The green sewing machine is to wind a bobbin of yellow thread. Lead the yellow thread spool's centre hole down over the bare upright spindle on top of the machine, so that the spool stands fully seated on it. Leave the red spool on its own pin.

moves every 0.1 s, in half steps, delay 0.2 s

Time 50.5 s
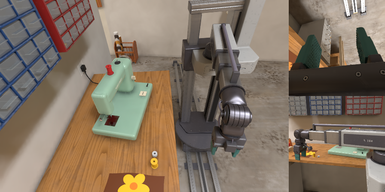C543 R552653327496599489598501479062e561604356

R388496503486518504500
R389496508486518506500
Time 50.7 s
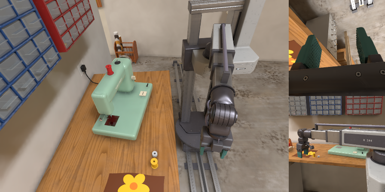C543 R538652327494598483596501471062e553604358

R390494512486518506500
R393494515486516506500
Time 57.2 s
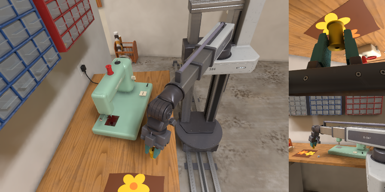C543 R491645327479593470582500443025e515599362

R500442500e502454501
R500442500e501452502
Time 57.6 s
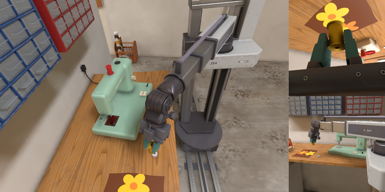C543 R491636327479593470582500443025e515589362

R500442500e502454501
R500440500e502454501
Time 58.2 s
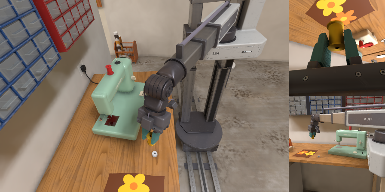C543 R491619327479593470582500443025e515574362

R500442500e501454502
R500442500e500454500
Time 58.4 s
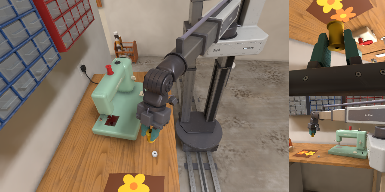C543 R491614327479593470582500443025e515569362

R500444500e500454500
R500450500e499454498
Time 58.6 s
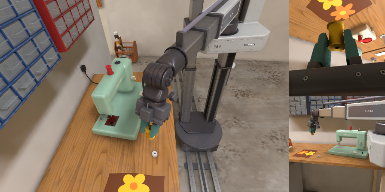C543 R491610327479593470582500443025e515564362

R500460500e497458497
R500472500e499470498
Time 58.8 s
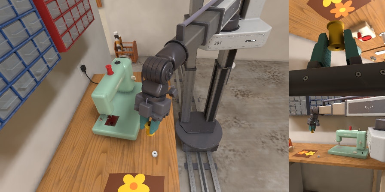C543 R491604327480593471582500443025e515559362

R500484500e500484500
hold
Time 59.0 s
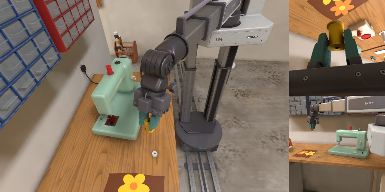C543 R491602327480594471582500443025e515555361

hold
hold
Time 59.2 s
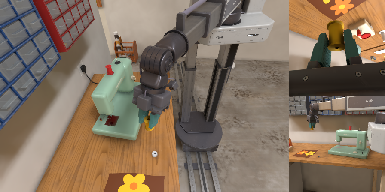C543 R491600327480594471582500443025e515554361

R495500522500504500500
R488500545500508500500
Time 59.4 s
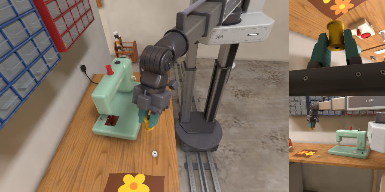C543 R491600327480594471582500443025e515555361

R482500574500512500500
R476500593500516500500
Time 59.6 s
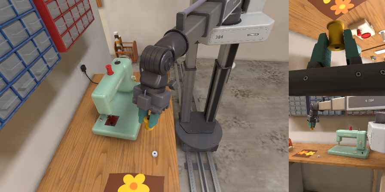C543 R489600331479594472580500441025e515555365

R472500606500520500500
R470500612500520500500
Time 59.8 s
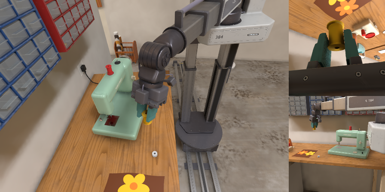C543 R488600338478594472578500438025e514555373

R469500614502522501500
R467500613502522501500
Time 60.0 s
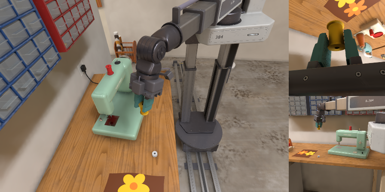C543 R485600349477594474574499432025e513555383

R467500613502522501500
R467500613500520500500
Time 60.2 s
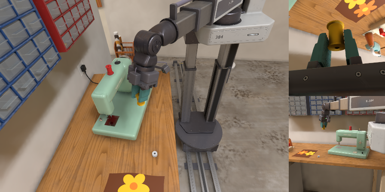C543 R482600361475594476568499427025e512555392

R467500613500520500500
R467500613502522501500
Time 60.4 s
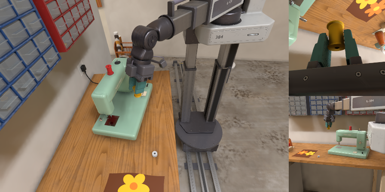C543 R477600375473594478561499421025e510555402

R467502613502522501500
R467500613502522501500
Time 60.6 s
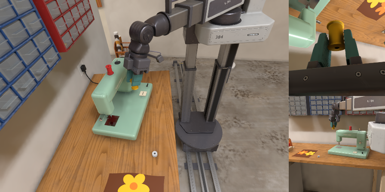C543 R474600387471594480555499417025e509555411

R465500613502520501500
R463500614502520501500
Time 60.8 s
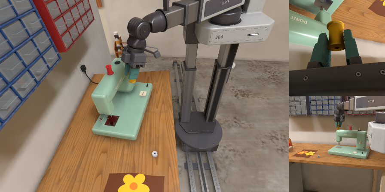C543 R472600395470594482551499414025e507555420

R461502614502522501500
R462502612500522500500
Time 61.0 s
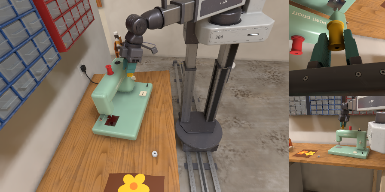C543 R468600407469594484544500410025e505555428

R463500608500522500500
R459500605502520501500
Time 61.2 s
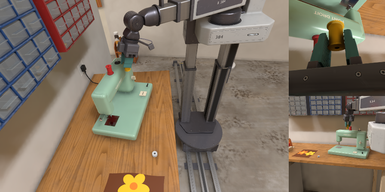C543 R464600421467594487536499407025e503555437

R462500591502518501500
R463500572502514501500
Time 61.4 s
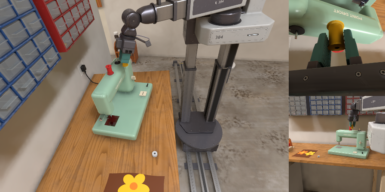C543 R461600429467594488530499405025e500555444

R468500549502510501500
R472500531502508501500
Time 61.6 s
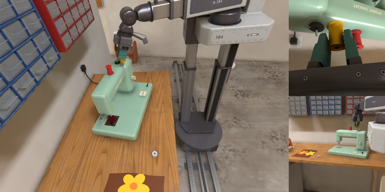C543 R456600440466594491524499403025e497555450

R481500515
R493500504500502500500
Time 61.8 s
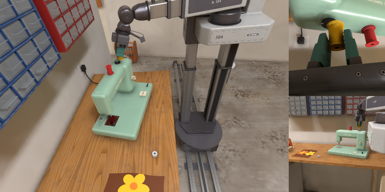C543 R454600443466594492522500402025e495555452

hold
hold
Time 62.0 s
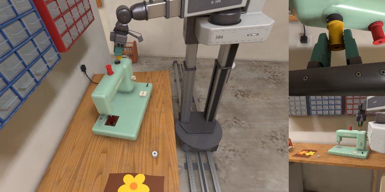C543 R452600444466594493520500402025e494555452

R486500498
R475500499
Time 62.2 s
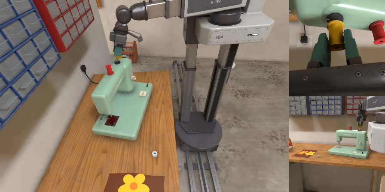C543 R452600444466594493520500402025e494555452

R477500499
hold
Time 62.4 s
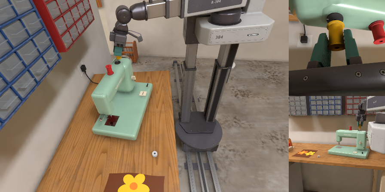C543 R451600444466594493520500402025e491555452

hold
hold
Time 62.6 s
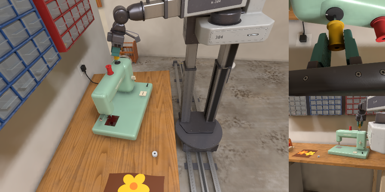C543 R449600444466594493520500402025e490555452

hold
hold
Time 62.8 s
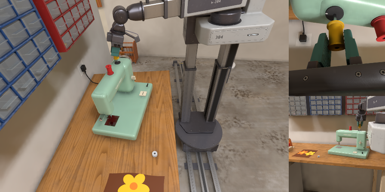C543 R449600444466594493520500402025e490555452

R500502500
R500504500
R500506500
